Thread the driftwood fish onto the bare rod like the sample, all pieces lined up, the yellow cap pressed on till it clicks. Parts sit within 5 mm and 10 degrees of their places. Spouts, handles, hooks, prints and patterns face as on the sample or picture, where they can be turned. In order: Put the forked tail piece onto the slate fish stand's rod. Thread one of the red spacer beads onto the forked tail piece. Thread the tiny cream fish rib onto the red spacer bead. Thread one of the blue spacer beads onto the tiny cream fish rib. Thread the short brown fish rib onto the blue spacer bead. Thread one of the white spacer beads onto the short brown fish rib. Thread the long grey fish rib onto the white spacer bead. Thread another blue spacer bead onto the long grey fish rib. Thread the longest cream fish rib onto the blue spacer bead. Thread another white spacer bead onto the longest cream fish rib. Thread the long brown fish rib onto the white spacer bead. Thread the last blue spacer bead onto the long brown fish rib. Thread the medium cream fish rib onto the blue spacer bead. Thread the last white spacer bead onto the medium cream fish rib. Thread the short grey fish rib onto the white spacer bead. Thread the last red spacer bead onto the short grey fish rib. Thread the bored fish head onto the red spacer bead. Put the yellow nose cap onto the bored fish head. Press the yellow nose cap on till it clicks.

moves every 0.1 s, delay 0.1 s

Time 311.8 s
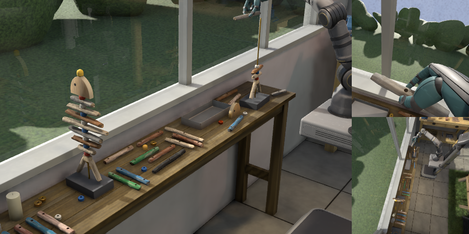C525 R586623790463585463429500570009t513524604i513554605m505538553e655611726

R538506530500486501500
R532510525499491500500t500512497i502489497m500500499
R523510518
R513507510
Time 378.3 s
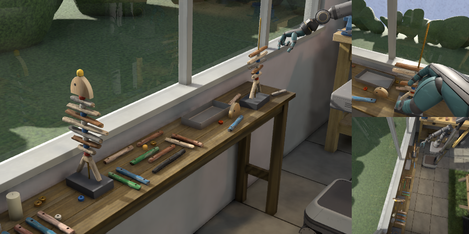C525 R626661778458581458429500570024t513514605i513565605m506536562e740605767

B500513500
B501518500
B501522500
B501526500
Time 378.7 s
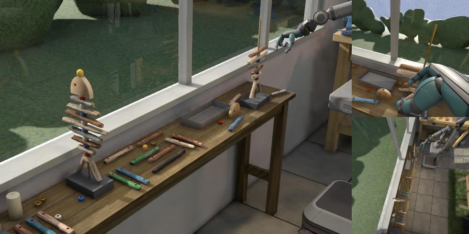C525 R621661773458581458429500570024t513514605i513565605m506536562e737605764

B501530500
B501535500
B501539499
B501543499
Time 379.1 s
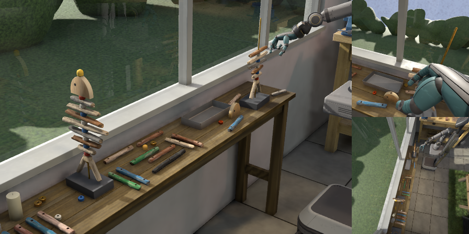C525 R611661762458581458429500570024t513514605i513565605m506536562e725605751

B501546500
B501549500
B501553500
B501557500
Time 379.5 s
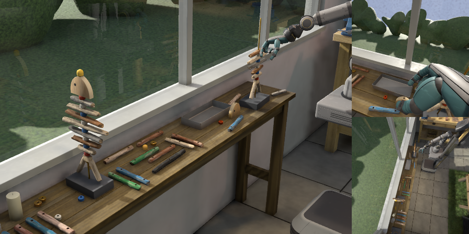C525 R599661748458581458429500570024t513514605i513565605m506536562e715605740

B501560500
B502562499
B502564499
B502567500
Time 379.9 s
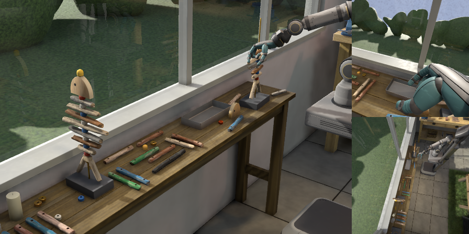C525 R582661729458581458429500571024t513514605i513565605m506536562e699605721

B502569500
B502571500
B502573499
B502575499
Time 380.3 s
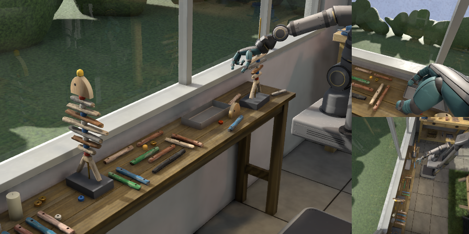C525 R562661707458581458429500571024t513514605i513565605m506536562e679605699

B502575499
B502576500
B502577500
B502577500
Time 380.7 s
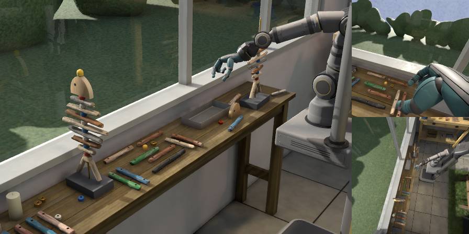C525 R538661680458581458429500571024t513514605i513565605m506536562e652605669

B502577499
B502577499
B502577500
B501576500
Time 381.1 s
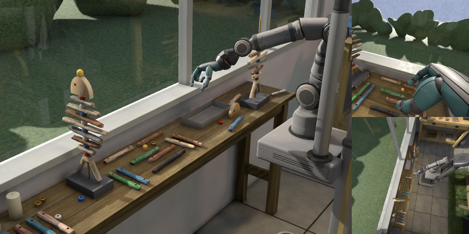C525 R516661656458581458429500571024t513514605i513565605m506536562e630605645

B501575500
B502574499
B502572499
B502571500
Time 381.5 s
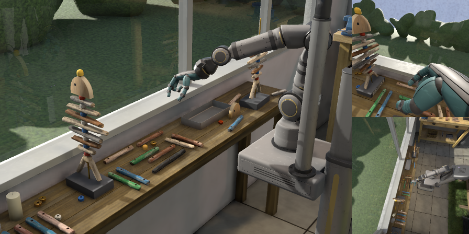C525 R498661635458581458429500571024t513514605i513565605m506536562e615605627

B502569500
B502566500
B502563499
B502561499
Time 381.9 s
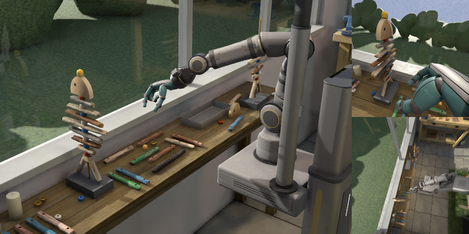C525 R476661611458581458430500571024t513514605i513565605m506536562e590605600

B501559500
B501556500
B501552500
B501548500
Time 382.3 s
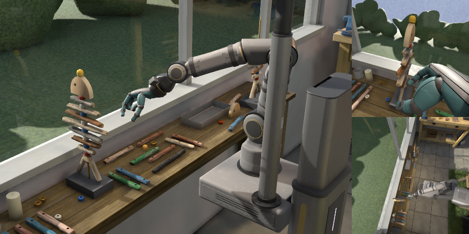C525 R462661595458581458430500571024t513514605i513565605m506536562e578605586

B501545500
B501541499
B501537499
B501533500
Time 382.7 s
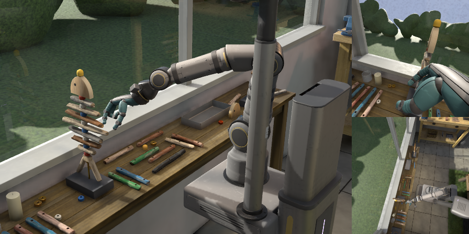C525 R448661580458581459430500571024t513514605i513565605m506536562e563605569

B501529500
B501525500
B501520500
B500516500
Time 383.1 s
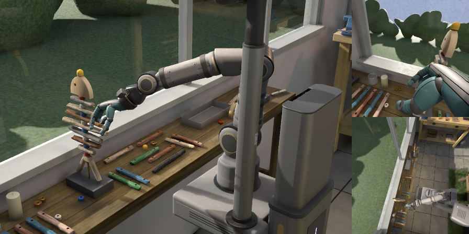C525 R441661573458581458430500571024t513514605i513565605m506536562e556605562

B500511500
B500507500
hold
hold
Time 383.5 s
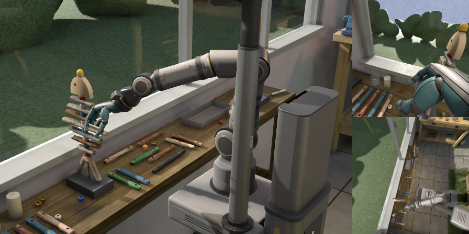C525 R438661570458581458430500571024t513514605i513565605m506536562e553605558

hold
R496509494501501499500
R491519488503503497500
R488534487504504496500
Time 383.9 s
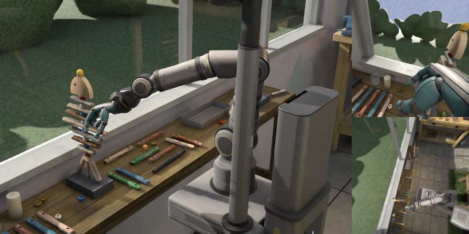C525 R438663568458581459430500572024t513514605i513565605m506536562e552605558

R488543491505505495500
R490551499505506494500
R493557508506506493500
R496561517506506492500
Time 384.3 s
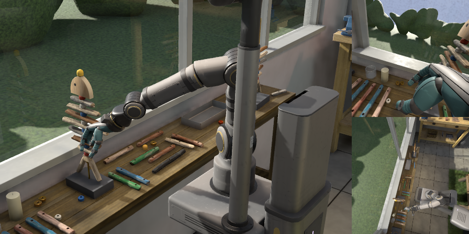C525 R434681567462587469436499577024t513514605i513565605m506536562e540607551

R499562524506506491500
R499561529506507491500
R497560532506507491500
R492558533506507491500
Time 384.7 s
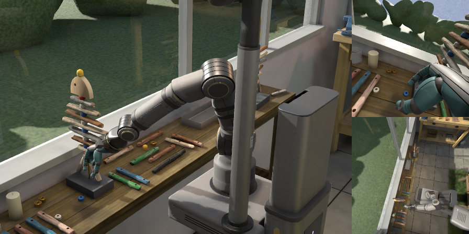C525 R433700574468592477441500581024t513514605i513565605m506536562e528611547

R487555534506507491500
R482551534505506492500
R478546533503505494500
R478537529502503496500
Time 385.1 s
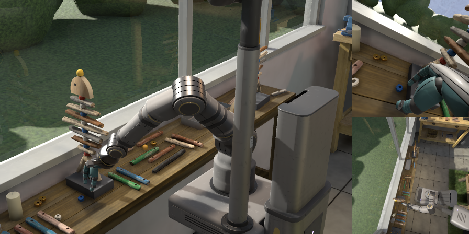C525 R427722588478597486448500586024t513514605i513565605m506536562e505625545

R481526523
R487515515
hold
hold
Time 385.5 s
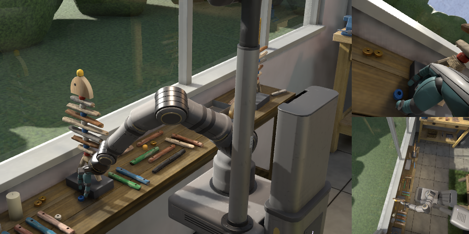C525 R422730594479597488450500586024t513514605i513565605m506536562e498631549

hold
hold
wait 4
R499508499t500504500i500497500
R497516498t500506500i500496500
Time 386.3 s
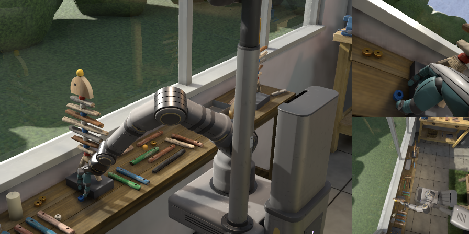C525 R422730594479597488449500586024t513514605i513565605m506536562e497632549

R496518498i500496500
R497513499t500505500i500496500
R499507500t500505500i500496500
Rt500505500i500496500
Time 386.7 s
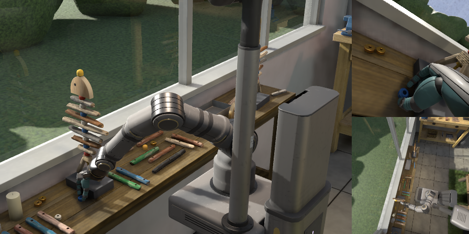C525 R421734593478597488450499586014t513521605i513559605m506536562e495636548

Rt500505500i500496500
Rt500505500i500496500
Rt500505500i500496500
Rt500505500i500496500
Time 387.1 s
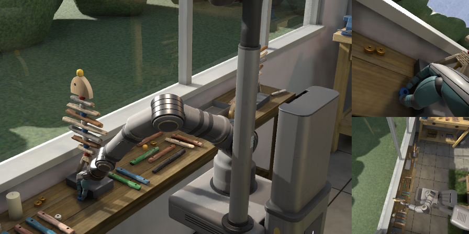C525 R421734593478597489450498586007t513526605i513555605m506537562e495636547

Rt500502499i500498500
Rt500506497i501494498m500500498
Rm500500497
R501505499t500508498i501493498
R504497497m500500497
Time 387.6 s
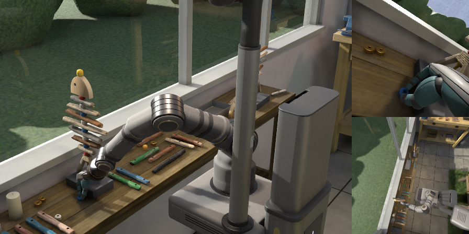C525 R421734594478597489450499586004t513529604i513553605m506537562e495636547

R508487493t500506499
R517476489m500500497
R525470485499501500500t500503499
R537473480500502500500t500503499i500498499m500500498
